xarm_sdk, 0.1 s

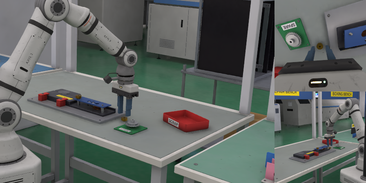R 562 -13 39, 0 0 -100, -12 99 0, 37. Camera -448 -1467 592, 57 78 -25, 81 -58 5
arm.set_servo_cartesian([562.0, -13.3, 38.7, -179.8, 0.0, -173.0])
arm.set_gripper_position(287)

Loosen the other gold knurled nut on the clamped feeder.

arm.set_servo_cartesian([556.7, 0.6, 79.5, -179.8, 0.0, -182.5])
